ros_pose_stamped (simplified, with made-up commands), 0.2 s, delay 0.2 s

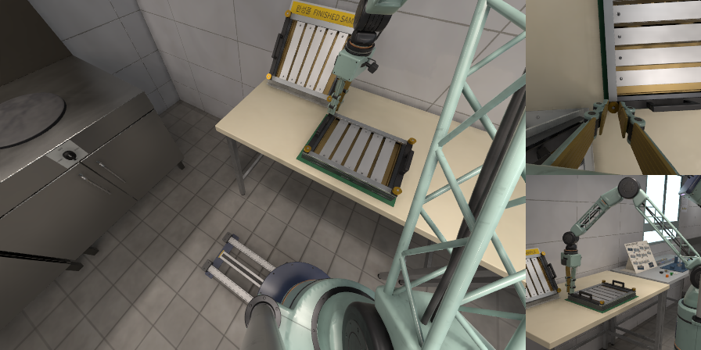R 811 204 76, 1 1 -100, -93 36 0, 25. Base. Camera 42 236 634, 47 20 -86, 39 -92 0
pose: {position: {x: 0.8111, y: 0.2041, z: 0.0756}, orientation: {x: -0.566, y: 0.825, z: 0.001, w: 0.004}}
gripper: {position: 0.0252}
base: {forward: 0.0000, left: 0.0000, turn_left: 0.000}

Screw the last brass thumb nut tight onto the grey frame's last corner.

pose: {position: {x: 0.8106, y: 0.2027, z: 0.0765}, orientation: {x: -0.516, y: 0.856, z: 0.001, w: 0.002}}
gripper: {position: 0.0164}
